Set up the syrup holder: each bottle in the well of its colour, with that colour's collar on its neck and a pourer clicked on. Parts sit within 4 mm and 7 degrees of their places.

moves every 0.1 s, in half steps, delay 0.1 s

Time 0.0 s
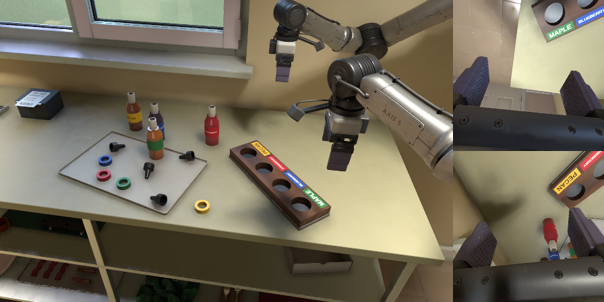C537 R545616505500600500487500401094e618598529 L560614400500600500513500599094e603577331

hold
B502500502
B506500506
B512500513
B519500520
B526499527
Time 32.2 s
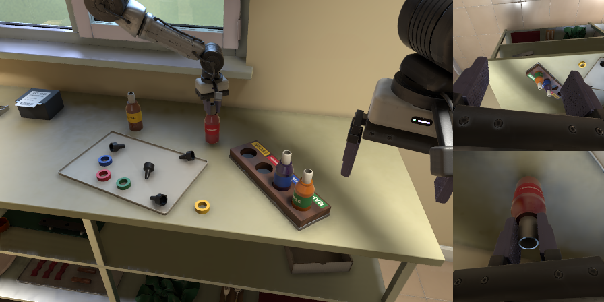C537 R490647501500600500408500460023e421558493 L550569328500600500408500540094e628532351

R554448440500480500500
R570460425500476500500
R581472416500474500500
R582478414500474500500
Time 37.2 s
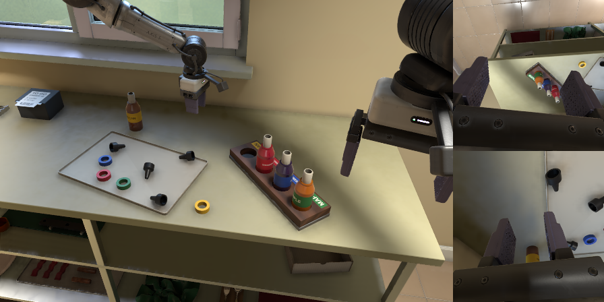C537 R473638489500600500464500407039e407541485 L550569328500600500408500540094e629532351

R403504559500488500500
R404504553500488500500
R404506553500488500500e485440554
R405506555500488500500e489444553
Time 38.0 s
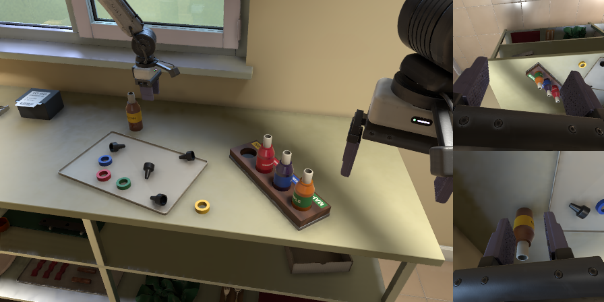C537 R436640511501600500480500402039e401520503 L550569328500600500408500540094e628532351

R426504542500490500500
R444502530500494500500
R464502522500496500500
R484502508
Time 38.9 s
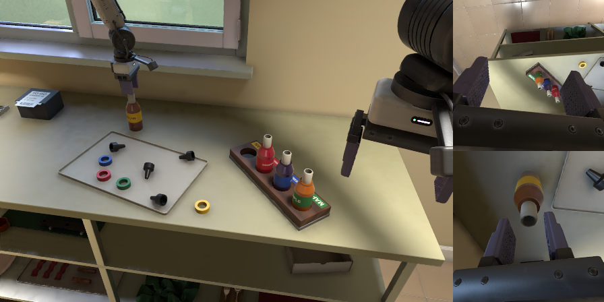C537 R418641521500600500487500401039e402516508 L550569328500600500408500540094e628532351

R500530500
R502540499
R502540499500500500479
R500530500
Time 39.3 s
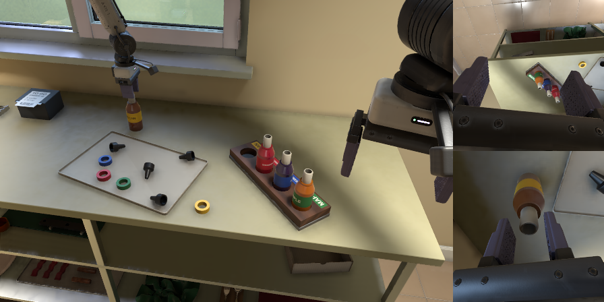C537 R418646521500600500487500401039e402521507 L550569328500600500408500540094e628532351

R500518500
hold
hold
hold
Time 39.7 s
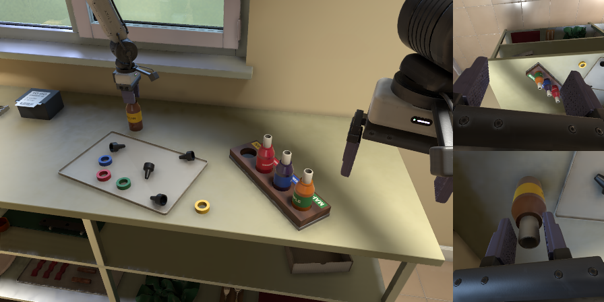C537 R418651521500600500487500401032e404525505 L550569328500600500408500540094e628532351

hold
hold
R500500500500500500493
R500500500500500500504
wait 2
R503488497500502500500
R512476495500504500500
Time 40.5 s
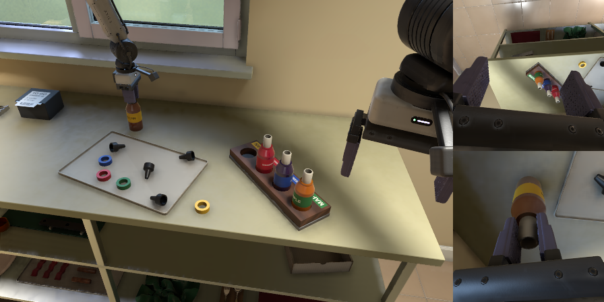C537 R418651521500600500487500401023e404525505 L550569328500600500408500540094e628532351

R533472486500508500500
R558474476500512500500
R584482460500518500500
R598486456500522500500
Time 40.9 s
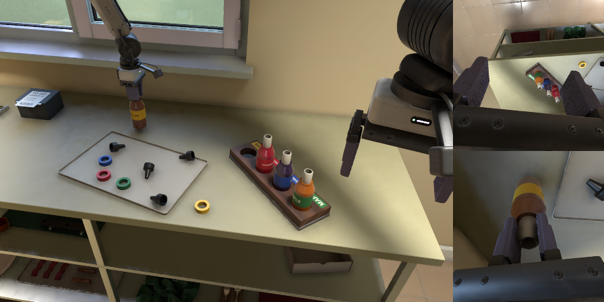C537 R424646518500600500482500402023e402522505 L550569328500600500408500540094e628532351

R606488452500522500500
R605486455499522498500
R604486453499522498500
R604486453499524498500
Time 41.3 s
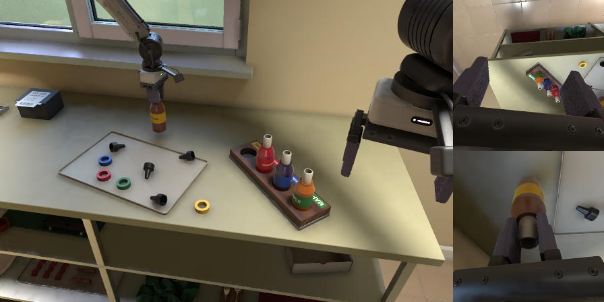C537 R448643507500600500465500406023e404530500 L550569328500600500408500540094e628532351

R604488453500524500500e520556468
R603488452499522498500
R606486452499522498500
R604486453500522500500
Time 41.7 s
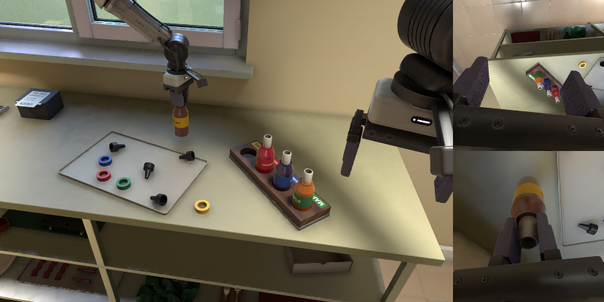C537 R466641499500600500452500412023e407539495 L550569328500600500408500540094e628531351

R606486452500522500500
R606488452499522498500
R606488452499522498500
R604486453500522497500
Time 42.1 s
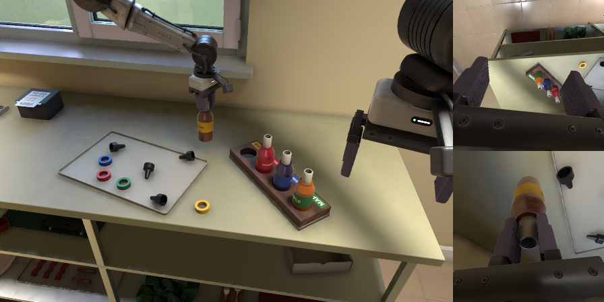C537 R488638489499600500439499421023e416553489 L550569328500600500408500540094e628531351

R603486452500524497500
R601488453499522498500
R591494459499520498500
R574498468500516500500
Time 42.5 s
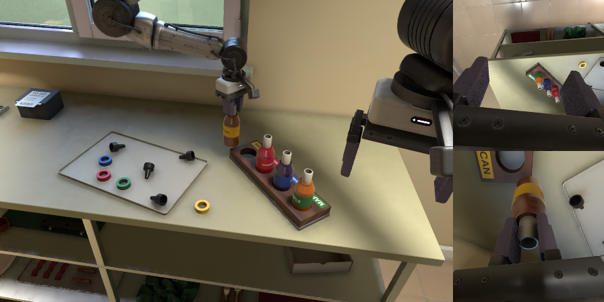C537 R512636478500600500425500433023e434570482 L550569328500600500408500540094e628531351

R548506479500510500500
R528510487500506500500
R511508494
hold
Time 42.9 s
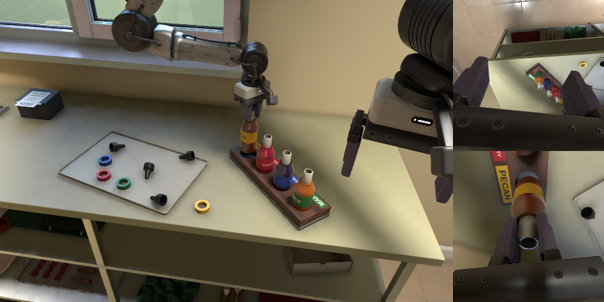C537 R520637474500600500421500439023e440574480 L551569328500600500408500540094e628531351

hold
hold
R498508501
R498518501
R498522501
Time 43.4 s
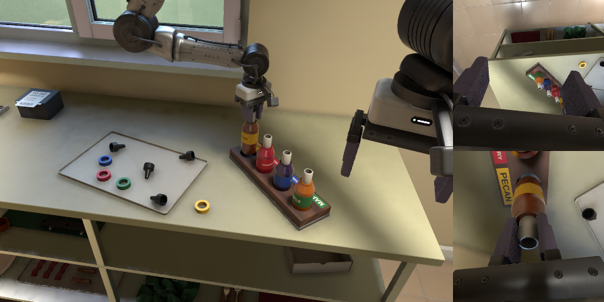C537 R521638474500600500421500439023e441575480 L550569328500600500408500540094e628531351

R500522500
R500526500
R500528500
R500524500
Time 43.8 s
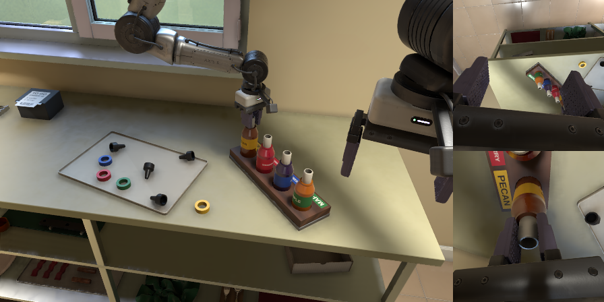C537 R521644474500600500421500439023e442575480 L550569328500600500408500540094e628531351

R500516500
hold
hold
R500502500500500500516
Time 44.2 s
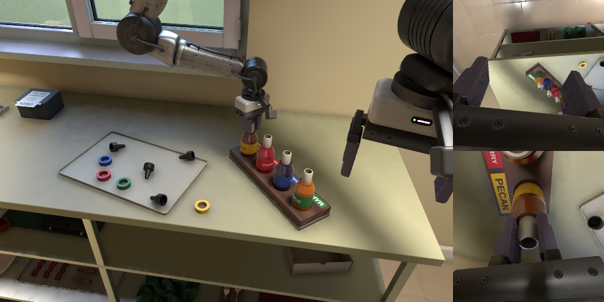C537 R521648474500600500421500439023e443576480 L550569328500600500408500540094e628531351

hold
hold
hold
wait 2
R500496500
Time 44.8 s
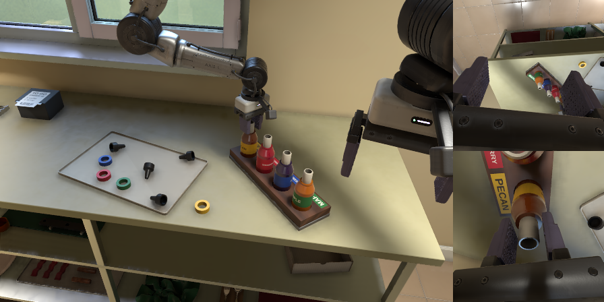C537 R521648474500600500421500439039e443576480 L550569328500600500408500540094e628531351

R500484500
R496468498500502500500
R482450494500510500500
R463444486500520500518
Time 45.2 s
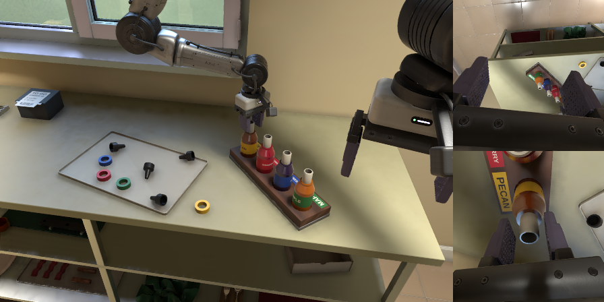C537 R521644474500600500421500439039e442575480 L550569328500600500408500540094e628531351

R434462479500526500500
R411492470500528500500
R400518466500530500500
R401532465500530500500
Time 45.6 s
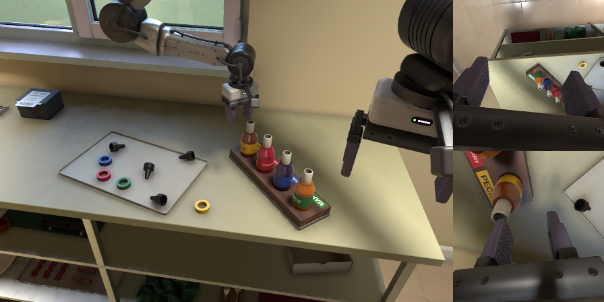C537 R509637470500600500412500453050e431568483 L550569328500600500408500540094e628531351

R402538466500530500500
R401542465498530501500
R402542466500530500500
R405542466500530500500
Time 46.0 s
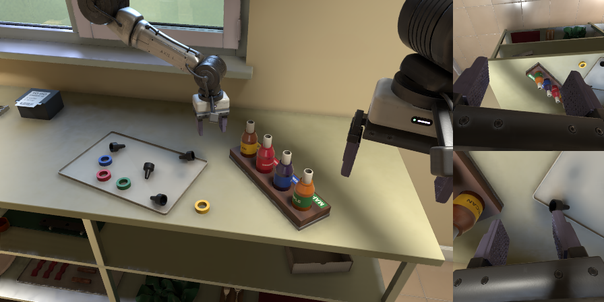C537 R488644463500600500404500473057e420558485 L550569328500600500408500540094e629531351

R404540468501528502500
R404540468501528502500
R404540468500530500500
R404542465500530500500
